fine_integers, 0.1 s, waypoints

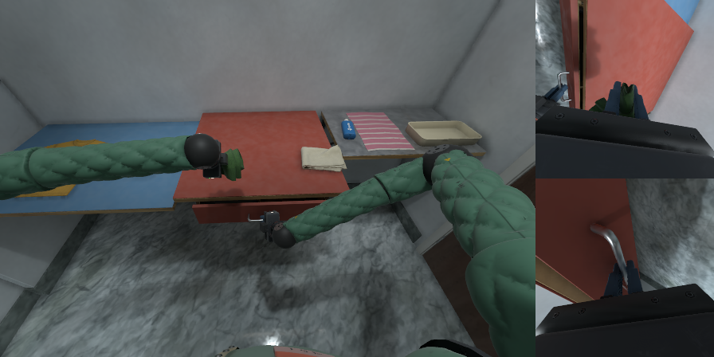R 645 -11 43, 72 34 -61, -65 0 -76, 10. L 694 139 330, 64 0 -77, 77 0 64, 15. Base. Head -3 45. Camera 148 -2 809, 70 -4 -72, -5 -100 0
64549,-1057,4319,-17280,14679,-4631,976,69354,13923,32979,18200,18165,6572,1476,0,0,0,-537,7865

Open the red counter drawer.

57559,-681,4319,-17238,14655,-4492,0,69245,13861,33049,18110,18170,6554,967,-35,-4,-3,-601,7735
